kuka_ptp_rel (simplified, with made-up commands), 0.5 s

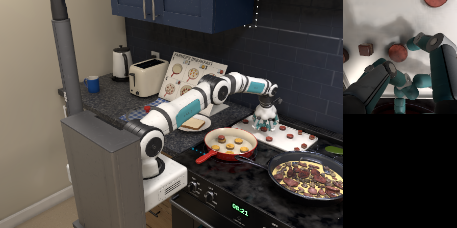R joints 2 71 39 9 55 149, 864 10 28, 25 12 -96, -87 -41 -28, 39, tips 0 28 100, 29 -9 146, 16 22 108, -16 22 108, -29 -9 147. Torso joints 751. Base. Camera -538 -758 872, 62 64 -44, 71 -70 -2

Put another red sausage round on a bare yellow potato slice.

PTP_REL {A1 0.01, A2 0.70, A3 -0.13, A4 0.06, A5 -0.56, A6 -0.12}
GRIP(39.3)
